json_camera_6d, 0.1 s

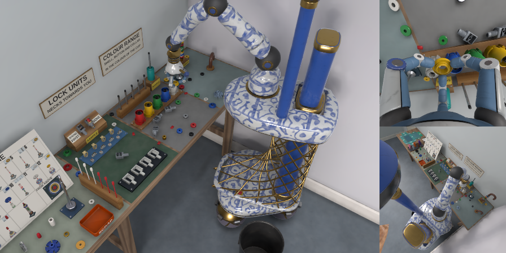R -77 -222 1958, 0 69 72, -97 17 -16, 34, tips 0 -26 132, 22 12 132, -22 12 132. Base. Camera 1376, 0 -69 -72
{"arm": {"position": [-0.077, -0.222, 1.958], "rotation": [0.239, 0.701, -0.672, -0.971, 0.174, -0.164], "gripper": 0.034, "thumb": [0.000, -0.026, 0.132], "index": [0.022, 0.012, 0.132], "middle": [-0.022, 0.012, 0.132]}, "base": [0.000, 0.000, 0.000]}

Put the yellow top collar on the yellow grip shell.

{"arm": {"position": [-0.115, -0.194, 1.932], "rotation": [0.292, 0.689, -0.664, -0.956, 0.207, -0.206], "gripper": 0.020, "thumb": [0.000, -0.024, 0.131], "index": [0.018, 0.011, 0.130], "middle": [-0.018, 0.010, 0.131]}, "base": [0.000, 0.000, 0.000]}
